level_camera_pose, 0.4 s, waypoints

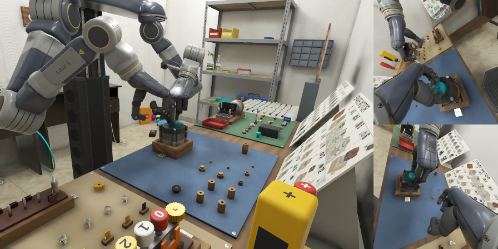R -79 179 547, 0 100 0, 92 0 38, 23, tips 16 21 106, 17 74 108, 6 44 74, -10 40 66, -21 39 60. L -31 212 695, 0 100 0, 38 0 92, 23, tips 15 -28 123, 23 -66 125, 7 -67 124, -10 -42 56, -21 -40 52. Base. Camera 332, 2 32 95, 100 -6 0
R480545387500600500592500538023t500500500i500500500m500500500r500500500l500500500 L492553424500600500538500592023t500500500i500500500m500500500r500500500l500500500 B500500500

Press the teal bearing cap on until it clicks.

R480545387500600501592500539024i500501499l500500499 L492552424500600500538500592015t500495500i500503500m500504500r500500501l500499502
